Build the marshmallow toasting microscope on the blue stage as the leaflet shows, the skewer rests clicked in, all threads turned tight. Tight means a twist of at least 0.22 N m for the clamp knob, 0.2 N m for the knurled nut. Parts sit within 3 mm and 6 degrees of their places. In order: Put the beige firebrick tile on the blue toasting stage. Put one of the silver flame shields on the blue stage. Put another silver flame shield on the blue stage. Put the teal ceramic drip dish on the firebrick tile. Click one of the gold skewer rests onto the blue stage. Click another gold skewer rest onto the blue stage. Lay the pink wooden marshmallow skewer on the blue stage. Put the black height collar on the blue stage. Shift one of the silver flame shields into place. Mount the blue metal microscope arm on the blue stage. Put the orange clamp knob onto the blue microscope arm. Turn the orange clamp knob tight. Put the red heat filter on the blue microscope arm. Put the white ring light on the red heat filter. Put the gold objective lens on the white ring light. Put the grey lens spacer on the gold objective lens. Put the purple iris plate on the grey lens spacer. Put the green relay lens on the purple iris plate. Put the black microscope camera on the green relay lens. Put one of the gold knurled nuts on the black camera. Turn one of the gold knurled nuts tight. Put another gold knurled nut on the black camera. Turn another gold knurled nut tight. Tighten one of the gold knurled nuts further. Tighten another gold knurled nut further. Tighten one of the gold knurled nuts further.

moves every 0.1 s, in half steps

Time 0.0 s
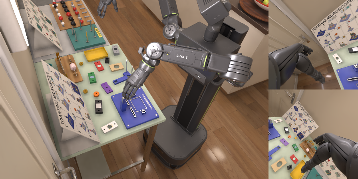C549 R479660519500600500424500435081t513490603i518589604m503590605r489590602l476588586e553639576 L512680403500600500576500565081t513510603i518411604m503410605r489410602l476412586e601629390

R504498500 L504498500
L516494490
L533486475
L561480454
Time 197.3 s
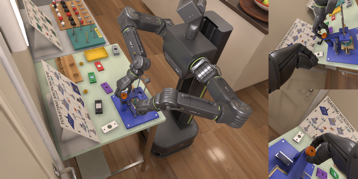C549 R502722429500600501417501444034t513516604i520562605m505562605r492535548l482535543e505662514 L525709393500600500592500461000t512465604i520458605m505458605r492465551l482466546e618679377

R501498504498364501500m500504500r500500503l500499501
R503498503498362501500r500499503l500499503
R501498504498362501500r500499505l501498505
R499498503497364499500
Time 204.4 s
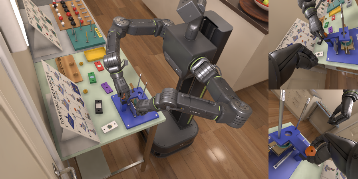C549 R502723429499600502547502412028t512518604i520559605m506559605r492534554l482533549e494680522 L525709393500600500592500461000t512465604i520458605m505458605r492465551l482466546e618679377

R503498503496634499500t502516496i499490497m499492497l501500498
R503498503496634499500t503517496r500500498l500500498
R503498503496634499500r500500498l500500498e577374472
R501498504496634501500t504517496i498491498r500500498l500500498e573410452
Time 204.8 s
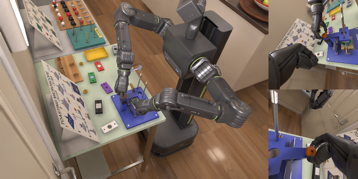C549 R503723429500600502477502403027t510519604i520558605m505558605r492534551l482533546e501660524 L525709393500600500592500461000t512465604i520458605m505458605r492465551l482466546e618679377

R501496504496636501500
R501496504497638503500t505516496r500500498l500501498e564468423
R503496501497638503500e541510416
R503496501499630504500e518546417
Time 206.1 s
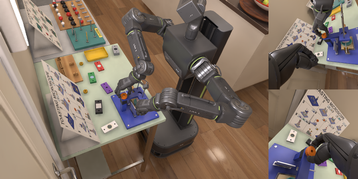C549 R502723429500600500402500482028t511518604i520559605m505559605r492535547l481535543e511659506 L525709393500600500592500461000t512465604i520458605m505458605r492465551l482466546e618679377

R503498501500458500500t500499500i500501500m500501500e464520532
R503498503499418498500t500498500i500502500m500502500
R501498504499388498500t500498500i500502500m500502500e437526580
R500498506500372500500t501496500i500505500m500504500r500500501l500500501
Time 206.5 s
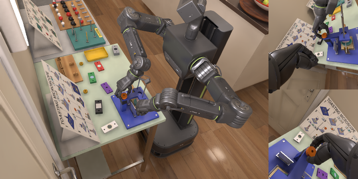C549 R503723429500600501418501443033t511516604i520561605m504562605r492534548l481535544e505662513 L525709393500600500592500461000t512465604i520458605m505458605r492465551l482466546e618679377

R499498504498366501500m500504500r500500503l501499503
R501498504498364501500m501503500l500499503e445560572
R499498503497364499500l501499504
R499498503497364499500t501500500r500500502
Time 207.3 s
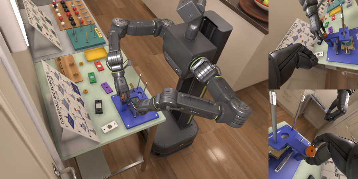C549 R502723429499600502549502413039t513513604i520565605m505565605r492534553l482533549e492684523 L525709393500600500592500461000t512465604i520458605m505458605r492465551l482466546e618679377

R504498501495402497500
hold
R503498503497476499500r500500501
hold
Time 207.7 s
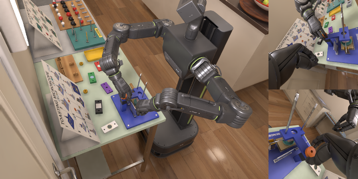C549 R503723429500600500575500434039t513513604i520565605m505565605r492534555l482533550e495687515 L525709393500600500592500461000t512465604i520458605m505458605r492465551l482466546e618679377

hold
hold
Rt500503500i500497500m500497500e503490495
R501498502500502500500t500505500i500495500m500495500
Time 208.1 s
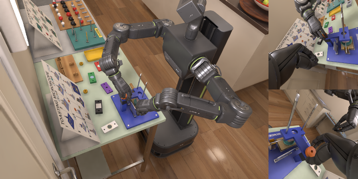C549 R503723429500600500575500434037t513514604i520564605m505564605r492534555l482533550e495687515 L525709393500600500592500461000t512465604i520458605m505458605r492465551l482466546e618679377

Ri500495500m500495500e503484497
R501498504500504500500t500504500i500495500m500495500
Rt500499500i500495500m500495500
R501498504500510500500i499500500m500495500
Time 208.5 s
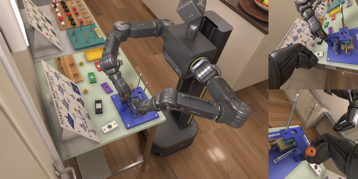C549 R503723429500600500574500433030t513516604i521559606m505559606r492534555l482533550e495685515 L525709393500600500592500461000t512465604i520458605m505458605r492465551l482466546e618679377

R501500502501542502500t500506499i499497499m500498499
R499500504501582502500t501514498i499494499m500495498r499500498l500500498
R499500504499614503500t502517497i499492498m499493497
R501498504498628501500t503517496i499491498m499492497r500500497e512398551
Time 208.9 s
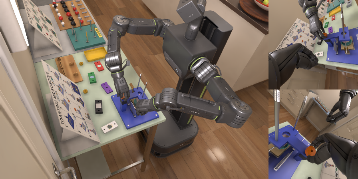C549 R502723429498600502539502408027t512519604i520559605m505558605r491534554l482533548e494680522 L525709393500600500592500461000t512465604i520458605m505458605r492465551l482466546e618679377

R503498503496632499500l501500498
R503498503496634499500r500500498
R504498505496634499500r500500498l501500498e571382474
R503498503496634501500r500500498l500500498e571412453
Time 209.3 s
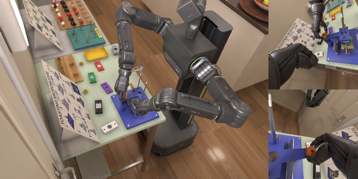C549 R503723429500600502468502405027t511519604i520558605m505558605r492534551l483533546e501660524 L525709393500600500592500461000t512465604i520458605m505458605r492465551l482466546e618679377

R503498503496636501500
R501496502497636503500r500500498l500500498e566466423
R503496501497638505500e545508415
R503496501499630504500e520546416
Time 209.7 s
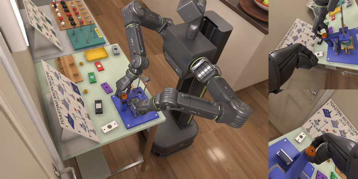C549 R502723429501600500413501452027t511519604i520558605m505558605r492534549l482533544e511653514 L525709393500600500592500461000t512465604i520458605m505458605r492465551l482466546e618679377

R503498501499596503500r500501499l500501499
hold
R503498503501524502500
hold
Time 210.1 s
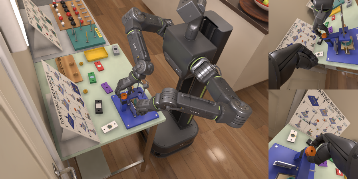C549 R502723429500600500402500482027t511519604i520558605m505558605r492535548l482534543e511658507 L525709393500600500592500461000t512465604i520458605m505458605r492465551l482466546e618679377

Rt505513497i499493498m500493498r499501499l500501499
Rt504511498m500494498
Rt504513497i499492498m500493498
Rt504515496i499491497m500492497r500501499
Rt504516496
Rt503512498i499493499m500494498e495508497
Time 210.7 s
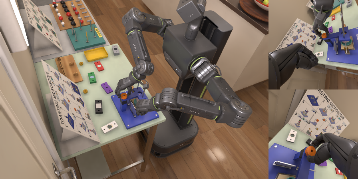C549 R502723429500600500401500483027t512519604i520558605m505558605r491536547l482535542e512658506 L525709393500600500592500461000t512465604i520458605m505458605r492465551l482466546e618679377

Rt501504500i499498500m500498500
R503498501500492500500t500499500i500501500m500501500r500499500e483518505
R503498501500458500500t500498500i500501500m500501500e466520532
R501498502500418500500t500498500i500502500m500502500
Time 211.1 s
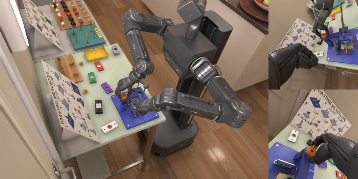C549 R503723429500600500404500472031t512517604i520561605m505560606r492535547l482535542e509660507 L525709393500600500592500461000t512465604i520458605m505458605r492465551l482466546e618679377

R501498502500386500500t500497500i500502500m500502500
R501498504500370500500t500496500i500505500m500505500r500500501l500500501e437534587
R501498504498366501500t501497500r500501504l500499503
R501498504497364499500r500499504l500498505
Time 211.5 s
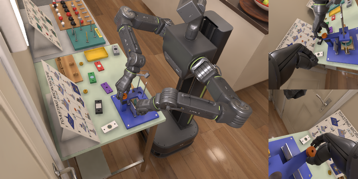C549 R503723429500600502444501417039t512514604i520565605m505565606r492535549l482534544e500665520 L525709393500600500592500461000t512465604i520458605m505458605r492465551l482466546e618679377

R499498504497364499500l500499503
R497498503497364499500r500498503
R497498503497364499500r500499503l501500501
R496498501497364497500e487590473
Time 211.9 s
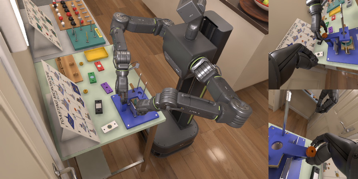C549 R503723429499600502514503401040t512513604i520566605m505566606r492533553l482533547e493678526 L525709393500600500592500461000t512465604i520458605m505458605r492465551l482466546e618679377

R499498503497362497500r500500502l500500501
R501498502496368495500l500500501e520542424
R504498501495402497500r500500501l500500501
Rr500500501l500500501
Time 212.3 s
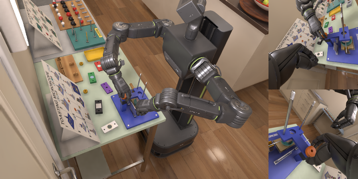C549 R502723429500600501571501430040t512513604i520566605m505566606r492533555l482533548e494687517 L525709393500600500592500461000t512465604i520458605m505458605r492465551l482466546e618679377

R503496503l500500501
Rl500500501
R501498504500498500500
Rl501499501
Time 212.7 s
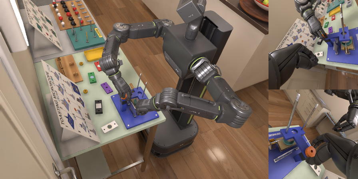C549 R503723429500600500575500434040t512513604i520566605m505566606r492533555l482533549e495687515 L525709393500600500592500461000t512465604i520458605m505458605r492465551l482466546e618679377

hold
Rt500503500i500497500m500496499
Rt500505500i500495500m500494499e502492499
R501498504500502500500i500495500
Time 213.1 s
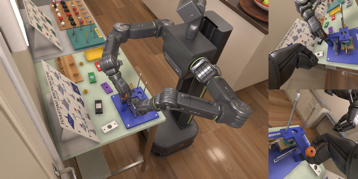C549 R503723429500600500575500434033t512516604i520562605m505561605r492533555l482532550e495687515 L525709393500600500592500461000t512465604i520458605m505458605r492465551l482466546e618679377

Rt500504500i500494500m501496500e502486499
R501498504500502500500t500499500i500494500m501496500
R501500504500502500500i500494500m500496500
R501500504500510500500t501504500i500498500m500499500
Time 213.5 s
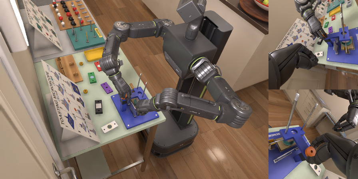C549 R503723429500600500574500433030t512515604i520558606m505558605r492533555l482532550e495685515 L525709393500600500592500461000t512465604i520458605m505458605r492465551l482466546e618679377

R499500504500544500500t501513498i499496499m500497499r500501498l500501499
R497500505500582500500t502519496i499493498m500495498r500500497l500500498
R501498504500612500500t502519495i498491497m499493497e494430563
R503498503498628501500t503518495i498488497m499490497r500500498l501500498
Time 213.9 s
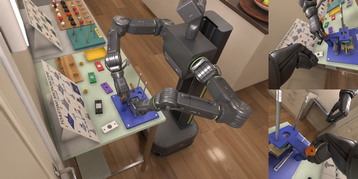C549 R502723429499600502539502408027t511519604i520559606m505558605r492533553l482533548e494680522 L525709393500600500592500461000t512465604i520458605m505458605r492465551l482466546e618679377

R503498503498632501500r500500498l501500498
R503498503496634499500r500500498e566356496
R501498504496634499500m500491497r500500498l500500498e571380472
R501498504496634501500e573410452
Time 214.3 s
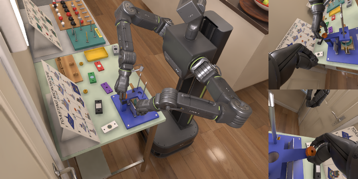C549 R503723429501600501468501405026t510519604i520558606m505558605r492533550l483533546e501660524 L525709393500600500592500461000t512465604i520458605m505458605r492465551l482466546e618679377

R501498504497636503500t505519495r500500498l500500498
R501498504497636503500e565466421
R501498502499638503500e543508415
R503498501499630503500e518546417
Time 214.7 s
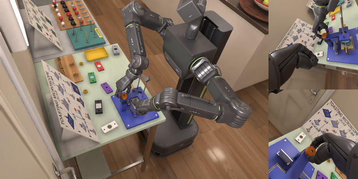C549 R502723429501600500413501451026t511519604i520558606m505558605r492533549l482533544e511653514 L525709393500600500592500461000t512465604i520458605m505458605r492465551l482466546e618679377

R503498503501596504500r500501499l500501499e505552436
R503498503501556504500
hold
hold
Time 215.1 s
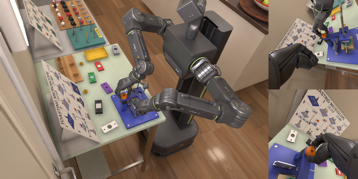C549 R502723429500600500402500482026t511519604i520558606m505558605r492534548l482534543e511659506 L525709393500600500592500461000t512465604i520458605m505458605r492465551l482466546e618679377

Rt505517496i499490497m500492497r499501499l500501499
Rt505519495i498489497m500491497
hold
Rr500501500
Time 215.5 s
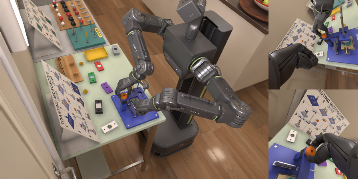C549 R502723429499600500402500482027t512519604i520558606m505558605r491535547l482535543e511659506 L525709393500600500592500461000t512465604i520458605m505458605r492465551l482466546e618679377

Rt502510499i500494499m500495499
Rt499500500i501500500m500499500r500499500e494510500
R503498501499476498500t500499500i500501500m500501500r500499500e474522517
R503498501499438498500t500498500i500501500m500501500
R501500502500400500500t501498500i500501500m500502500e441522573
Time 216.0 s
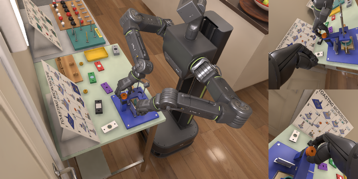C549 R503723429500600501406500465031t511517605i520560606m505561606r492534547l482535543e508661508 L525709393500600500592500461000t512465604i520458605m505458605r492465551l482466546e618679377

R501498504500378500500t500497500i500502500m500502500
R502498506500368500500t500495500i500506499m500505499r500500502l500498502
R501498504497364499500t501497500r500499505l500499504e442554577
R499498504497364499500r500499504l500499503
